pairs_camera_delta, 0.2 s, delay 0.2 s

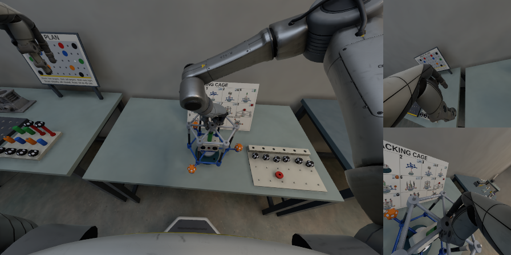R 93 -11 596, 1 65 76, 89 -35 29, 20, tips 14 25 134, 16 74 135, 7 48 68, -11 47 60. L -402 -183 379, 0 64 77, 47 68 -57, 35, tips 13 -16 134, 16 -87 136, 7 -47 80, -11 -43 71. Base. Camera 1486, 0 -64 -77

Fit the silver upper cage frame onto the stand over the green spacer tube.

R: position x=+0 y=+12 z=+14 rotation rx=-0.1 ry=-0.2 rz=-0.4 grip=-15 thumb thumb_x=-2 thumb_y=+29 thumb_z=-9 index index_x=+5 index_y=-29 index_z=-10 middle middle_x=+0 middle_y=+0 middle_z=+0 ring ring_x=+0 ring_y=-1 ring_z=+0 | L: position x=+0 y=+0 z=+0 grip=+1 thumb thumb_x=+0 thumb_y=+0 thumb_z=+0 index index_x=+0 index_y=+0 index_z=+0 middle middle_x=+0 middle_y=+0 middle_z=+0 ring ring_x=+0 ring_y=+0 ring_z=+0 | base forward=+0 left=+0 turn_left=+0.0
